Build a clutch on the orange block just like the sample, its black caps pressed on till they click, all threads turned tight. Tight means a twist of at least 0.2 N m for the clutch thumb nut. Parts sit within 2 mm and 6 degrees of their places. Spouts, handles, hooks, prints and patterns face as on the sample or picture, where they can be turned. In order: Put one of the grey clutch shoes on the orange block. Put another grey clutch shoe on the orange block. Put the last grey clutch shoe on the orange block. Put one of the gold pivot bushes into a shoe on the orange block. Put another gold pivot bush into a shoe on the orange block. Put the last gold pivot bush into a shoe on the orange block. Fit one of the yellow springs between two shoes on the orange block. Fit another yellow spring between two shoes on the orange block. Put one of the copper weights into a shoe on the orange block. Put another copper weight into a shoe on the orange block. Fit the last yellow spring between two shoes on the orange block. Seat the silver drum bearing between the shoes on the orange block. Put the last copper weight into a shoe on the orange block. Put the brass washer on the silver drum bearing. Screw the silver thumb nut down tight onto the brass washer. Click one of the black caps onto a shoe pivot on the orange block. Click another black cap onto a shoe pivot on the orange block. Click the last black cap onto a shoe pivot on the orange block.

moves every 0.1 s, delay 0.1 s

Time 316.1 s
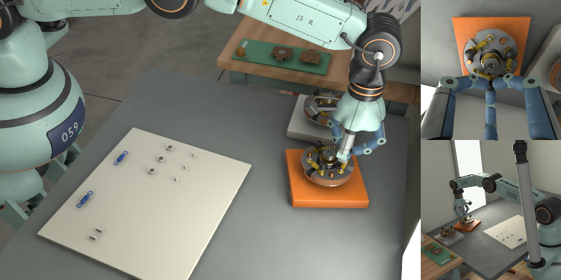C542 R572662420500600499551501586009t500487631i511506631m489506631e489583442

R500503500
R500503500i495497497m506496496
hold
hold
hold
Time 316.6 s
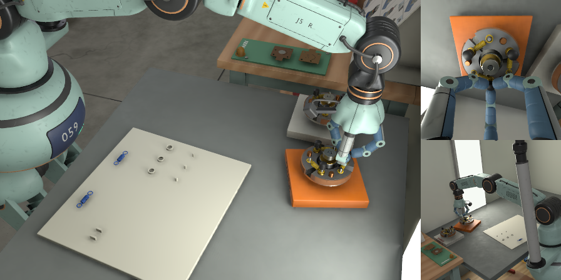C542 R572663420500600499551501586009t500487632i511506632m489506631e489583442

Rt500502499i497499499m503498498
Rt500500499i499500500m501500500
Rt500498500i502501500m498501500
Rt500498500
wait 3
Ri501501500
Rt500499500m499501500
Rt500499501i501501501m499501501
hold
R500498500
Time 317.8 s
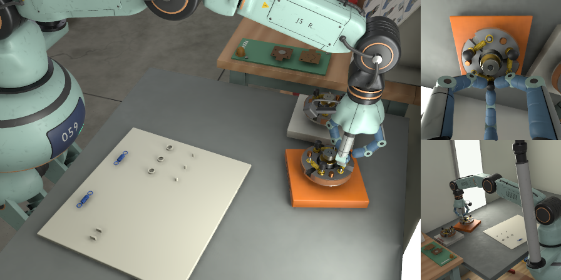C542 R572663420500600499551501586016t500484632i514508632m486508632e489583442

R500494500
R500492500
R500492500
R500495500
hold
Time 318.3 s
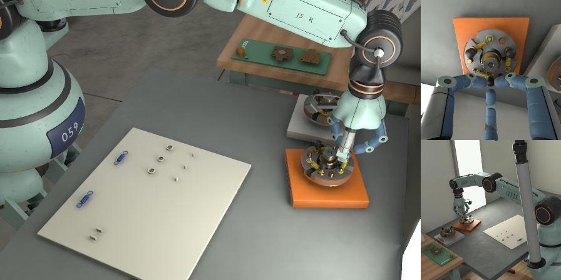C542 R572660420500600499551501586016t500484633i514508633m486508632e489582442

hold
Rt500505500i495498500m504498500
hold
Rt500505500i495498500m504498500
Rt500505500i495497500m504497500
Rt500505500i496497500m504497500
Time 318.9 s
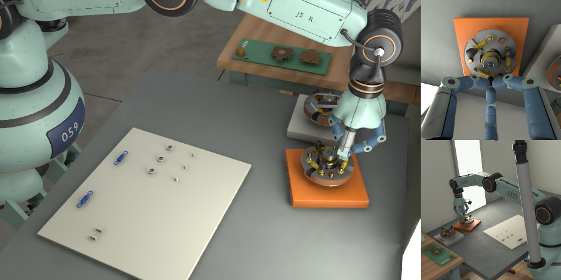C542 R572660420500600499551501586005t500490633i509505633m490506633e489582442

Rt500505500i495497500m504497500
Rt500504500m505498500
Rt500502498i497498497m503499498
Rt500504497i495497496m504498497
R500502500
R500504500t500504498
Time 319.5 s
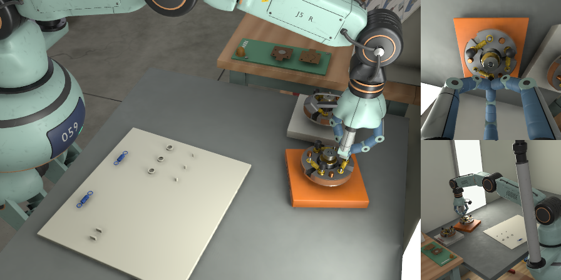C542 R572660420500600499551501586000t500493633i506504634m493504633e489582442

R500507500
R500512500t500509494i488493491m511494491
R500516500t500514490i482489484m518490484
R500520500t500517487i479486480m521488480
R500522500t500515489i481487482m520489482
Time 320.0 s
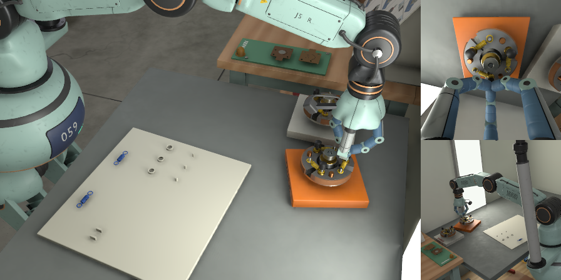C542 R572661420501600499551500586000t500495631i505505631m494504631e489582442

R500524500t500515490
R500526500i481487483m520489483
R500528500
hold
R501528501501500502500
